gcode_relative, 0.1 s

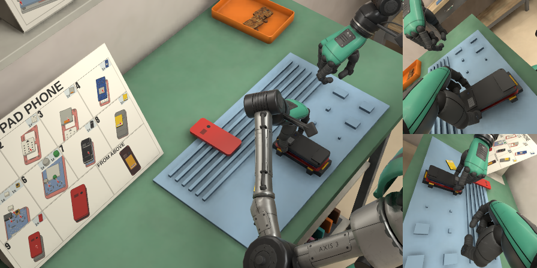R 404 -166 90, 0 1 -100, 43 90 1, 6, tips 17 32 106, 18 62 108, 6 43 74, -10 40 66, -21 39 59. L 395 14 47, -5 1 -100, -1 100 1, 30, tips 14 -17 124, 15 -78 125, 6 -45 63, -10 -43 55, -22 -42 51. Base. Camera -29 835 1180, 41 -48 -78, -77 -64 -1

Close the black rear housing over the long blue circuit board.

T2 G91 G1 X-0.1 Y0.2 Z-3.1 A0.0 B0.0 C0.0 S15.0
T2 M100 (thumb) -0.1 2.3 0.5
T2 M100 (index) 0.1 -2.3 0.4
